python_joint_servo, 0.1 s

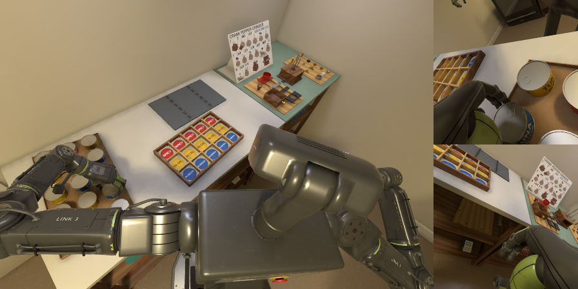R joints -48 49 64 134 88 -73 -15, 276 -398 145, 7 5 -100, 92 38 9, 28, tips 15 25 124, 24 68 125, 6 69 125, -10 40 66, -22 39 59. L joints 31 95 -58 90 134 -72 -110, 283 472 41, -1 0 -100, 1 100 0, 60, tips 15 -9 125, 24 -84 126, 6 -84 125, -10 -40 63, -21 -40 57. Torso joints 458. Base. Camera -90 165 851, 59 -14 -80, -7 -99 12
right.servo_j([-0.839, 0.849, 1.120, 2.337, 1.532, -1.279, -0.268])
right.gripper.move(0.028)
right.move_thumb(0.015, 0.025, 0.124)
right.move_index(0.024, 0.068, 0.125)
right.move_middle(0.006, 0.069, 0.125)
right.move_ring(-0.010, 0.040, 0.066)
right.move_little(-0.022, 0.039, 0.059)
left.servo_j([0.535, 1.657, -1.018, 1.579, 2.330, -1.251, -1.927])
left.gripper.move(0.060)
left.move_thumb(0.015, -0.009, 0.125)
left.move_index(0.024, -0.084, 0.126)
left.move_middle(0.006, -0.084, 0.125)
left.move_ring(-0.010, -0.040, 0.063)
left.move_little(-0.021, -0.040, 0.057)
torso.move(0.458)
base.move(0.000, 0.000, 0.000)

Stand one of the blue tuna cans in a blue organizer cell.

right.move_index(0.024, 0.069, 0.125)
right.move_ring(-0.010, 0.040, 0.065)
left.servo_j([0.539, 1.662, -1.012, 1.586, 2.330, -1.258, -1.918])
left.gripper.move(0.045)
left.move_thumb(0.016, -0.027, 0.122)
left.move_index(0.023, -0.073, 0.125)
left.move_middle(0.006, -0.074, 0.123)
left.move_ring(-0.010, -0.040, 0.060)
left.move_little(-0.021, -0.040, 0.055)
base.move(0.000, 0.000, -0.001)
